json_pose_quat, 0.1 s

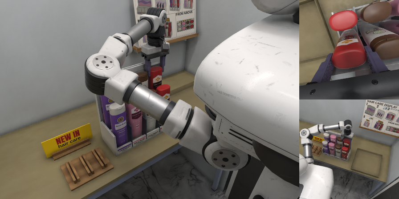R 676 -215 280, 0 1 -100, 18 98 0, 63. Base. Camera 118 397 701, 57 -59 -57, -72 -70 0
{"arm": {"position": [0.676, -0.215, 0.280], "rotation": [0.002, -0.088, -0.996, -0.002], "gripper": 0.063}, "base": [0.000, 0.000, 0.000]}

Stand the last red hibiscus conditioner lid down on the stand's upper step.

{"arm": {"position": [0.676, -0.215, 0.278], "gripper": 0.077}}
